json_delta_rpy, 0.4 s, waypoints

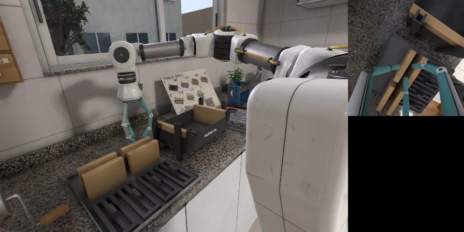R 548 46 122, -1 0 -100, -99 -14 1, 41, tips 0 -27 200, 23 13 199, -23 13 200. Base. Camera -32 274 421, 77 -54 -35, -59 -80 -7

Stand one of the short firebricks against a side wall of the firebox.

{"arm": {"position": {"x": -0.7, "y": 1.1, "z": -30.0}, "rotation": {"roll": 0.2, "pitch": -0.1, "yaw": 0.0}, "thumb": {"thumb_x": 0.0, "thumb_y": -0.6, "thumb_z": -0.1}, "index": {"index_x": 0.3, "index_y": 0.2, "index_z": 0.1}, "middle": {"middle_x": -0.2, "middle_y": 0.0, "middle_z": 0.0}}, "base": {"forward": 0.0, "left": 0.1, "turn_left": 0.0}}
